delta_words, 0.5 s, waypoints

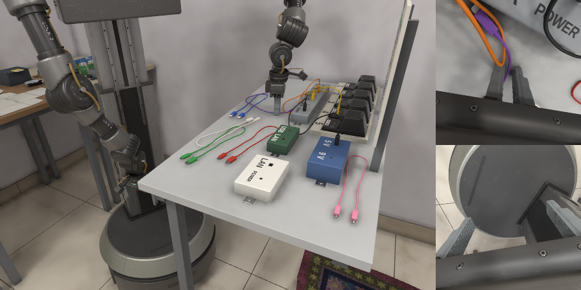R -333 733 912, -5 98 20, -94 -11 32, 110. L 204 426 1014, 0 100 0, -27 0 -96, 14. Base. Camera 1239, -2 48 87, 100 4 0

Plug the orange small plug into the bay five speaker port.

R left 1 up 1 tipaway 0 L tipaway 0 close 14 B500500501
